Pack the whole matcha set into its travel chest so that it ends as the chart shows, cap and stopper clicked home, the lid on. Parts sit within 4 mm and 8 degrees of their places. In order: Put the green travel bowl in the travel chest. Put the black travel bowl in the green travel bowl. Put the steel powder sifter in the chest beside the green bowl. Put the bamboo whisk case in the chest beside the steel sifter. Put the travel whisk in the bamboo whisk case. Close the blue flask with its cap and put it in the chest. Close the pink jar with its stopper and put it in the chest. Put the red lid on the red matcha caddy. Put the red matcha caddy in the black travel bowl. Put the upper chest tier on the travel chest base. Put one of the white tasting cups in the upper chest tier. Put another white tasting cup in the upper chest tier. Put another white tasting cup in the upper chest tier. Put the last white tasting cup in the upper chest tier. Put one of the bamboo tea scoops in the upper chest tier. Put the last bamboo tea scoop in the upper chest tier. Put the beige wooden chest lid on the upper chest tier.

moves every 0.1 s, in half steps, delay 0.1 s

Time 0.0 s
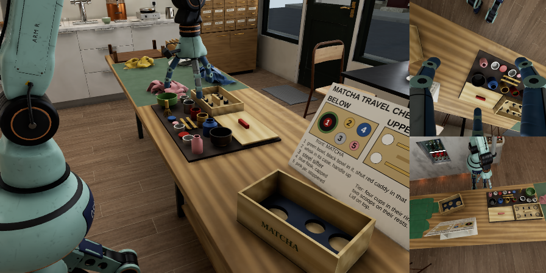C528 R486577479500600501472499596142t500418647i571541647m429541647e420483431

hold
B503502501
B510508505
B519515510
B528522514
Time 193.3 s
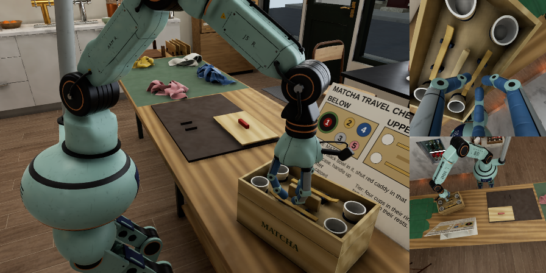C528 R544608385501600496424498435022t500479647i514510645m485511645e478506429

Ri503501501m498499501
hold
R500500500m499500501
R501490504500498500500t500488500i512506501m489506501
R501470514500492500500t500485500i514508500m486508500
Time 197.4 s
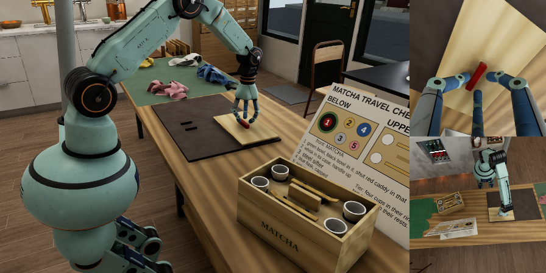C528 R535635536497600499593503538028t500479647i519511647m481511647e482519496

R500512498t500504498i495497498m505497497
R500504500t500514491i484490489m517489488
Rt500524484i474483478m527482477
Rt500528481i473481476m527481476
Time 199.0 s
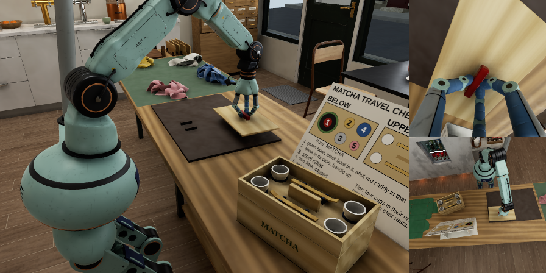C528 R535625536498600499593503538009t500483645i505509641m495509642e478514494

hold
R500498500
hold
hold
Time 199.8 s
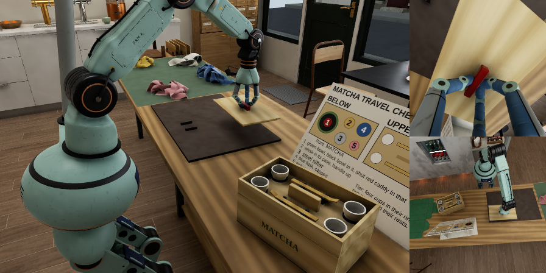C528 R535613536498600499593503538009t500483645i505509641m495509642e475509491

R507430440500496500500
R512454398500492500500
R514474377500492500500
R515486373498492500500
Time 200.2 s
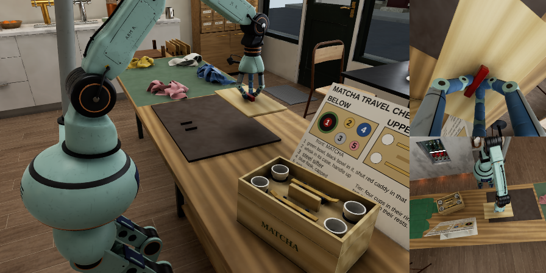C528 R538601516498600500591502542009t500483645i505509641m495509642e470500480

R515492371498492500500
R515492369498492502500
R515492369498492500500
R515494369498490500500
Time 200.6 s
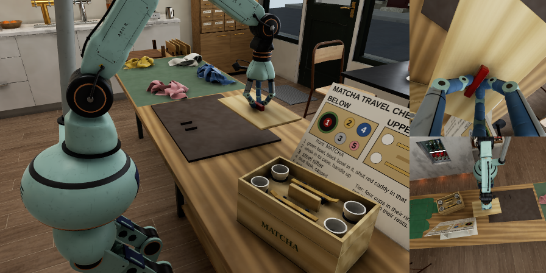C528 R542600488498600499588502547009t500483645i505509641m495509642e469495469

R515494371498490500500
R515494369498492500500
R517492371498492500500
R517492371498492498500
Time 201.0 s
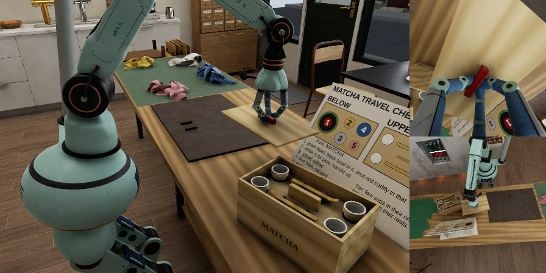C528 R545598459498600499585502553009t500483645i505509641m495509642e470495459

R515494373498492498500
R515494371498492500500
R515494371498492500500
R517494371498492500500
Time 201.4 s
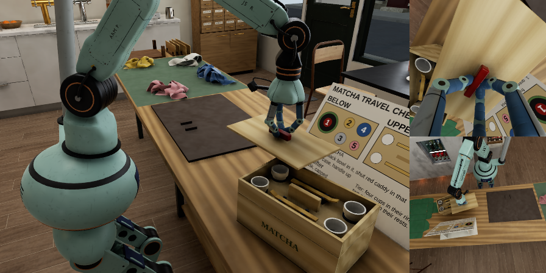C528 R549597431498600499581502558009t500483645i505509641m495509642e473497449

R516494369498492500500
R515500371500492498500
R514508379500492498500
R513516396498494500500
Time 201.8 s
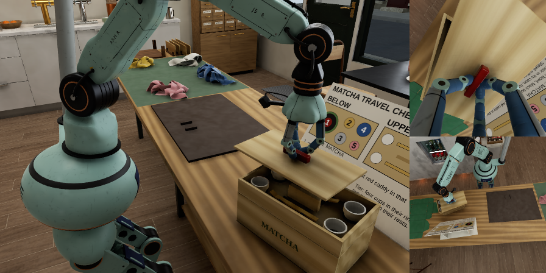C528 R552597403499600499577501563009t500483645i505509641m495509642e479504437

R509526429498496500500
R504532467498498498500
R500522490
R500508498
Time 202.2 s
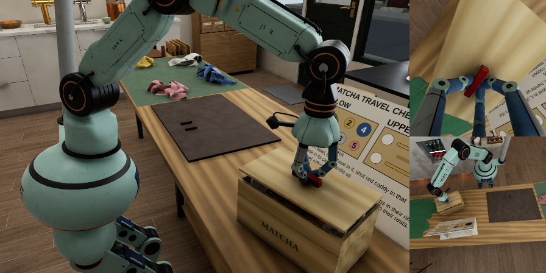C528 R554603393499600498576502565009t500483645i505509641m495509642e482509431

hold
hold
R500506502500498500500
R500514502
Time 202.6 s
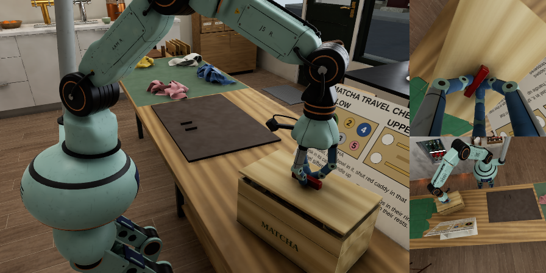C528 R554603393499600498576502565009t500483645i505509641m495509642e482509431

R500518502
R500516502
hold
R500502500
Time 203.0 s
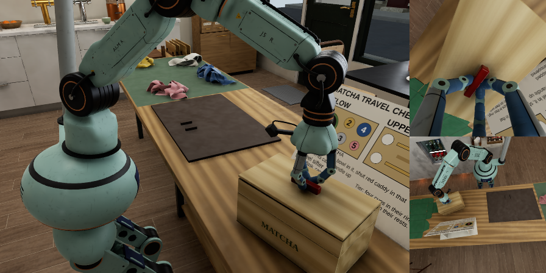C528 R554607393499600498576502565009t500483645i505509641m495509642e483510431

hold
hold
R500500500t500523487i482485484m519485484
Rt500508497i493494496m507494496
Rt500499500i501500500m499500500
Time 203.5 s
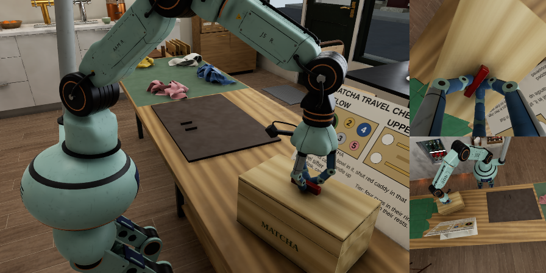C528 R554607393499600498576502565009t500483645i505509642m495509642e483510431

Rt500497500i503502500m497501500
Rt500496499i504502500m496502500
Rt500492500i510503502m489503502
Rt500492501i513503504m485504504
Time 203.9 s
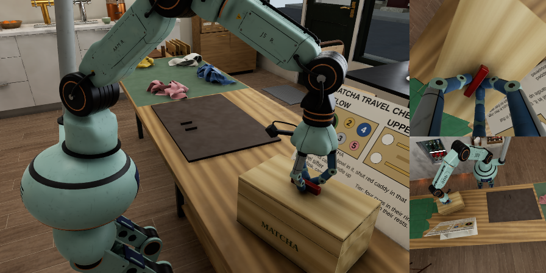C528 R554607393499600498576502565019t500477645i510511642m490511643e483510431

Rt500496501i512502504m488503504
R500496500
R500480500i504501501m497500501
R500462500
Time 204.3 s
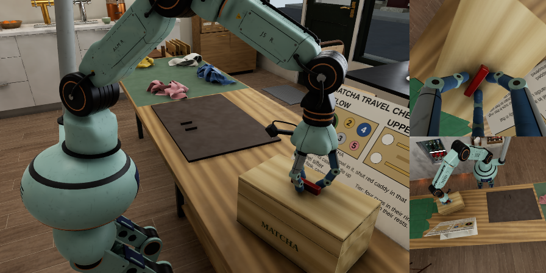C528 R554605393499600498576502565036t500473646i522513646m478514646e483509431

R500446500
R500436500i501500500
R500432500
R500434500
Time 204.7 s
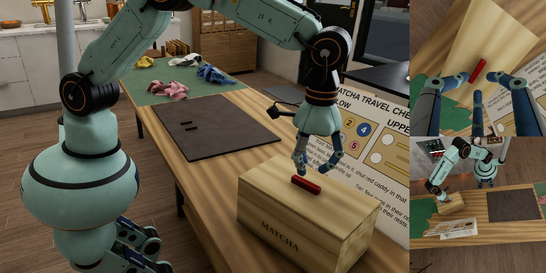C528 R554592393499600498576502565037t500473646i523514646m477513646e479505432

R500446500
R500460500
R500478500
hold
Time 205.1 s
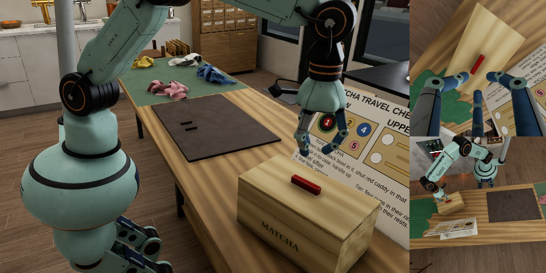C528 R554582393499600498576502565037t500473646i523514646m477513646e478504433

hold
hold
hold
hold
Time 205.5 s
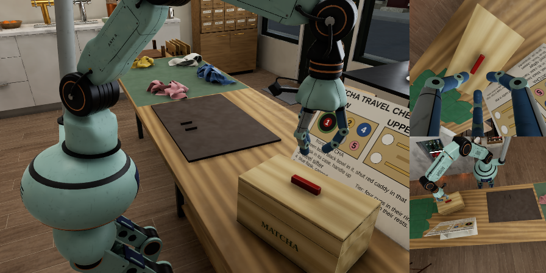C528 R554582393499600498576502565037t500473646i523514646m477513646e478504433

hold
hold
hold
hold
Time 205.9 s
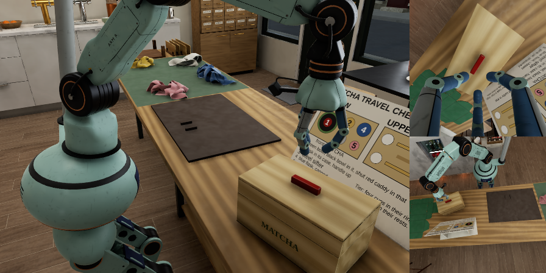C528 R554583393499600498576502565037t500473646i523514646m477513646e478504433

done
